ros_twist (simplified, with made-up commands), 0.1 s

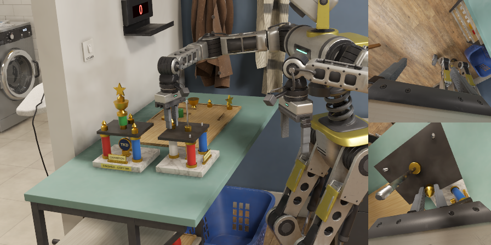R 538 -131 149, 0 0 -100, 81 59 0, 23. L 307 351 229, 0 0 -100, 0 -100 0, 110. Base. Camera 937 1616 793, -23 -91 -34, -96 26 -5

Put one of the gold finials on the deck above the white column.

right_twist: {linear: {x: 0.000, y: 0.000, z: 0.000}, angular: {x: 0.00, y: 0.00, z: -1.88}}
right_gripper: {position: 0.000}
left_twist: {linear: {x: 0.000, y: 0.000, z: 0.000}, angular: {x: 0.00, y: 0.00, z: 0.00}}
left_gripper: {position: 0.110}
cmd_vel: {linear: {x: 0.000, y: 0.000}, angular: {z: 0.00}}
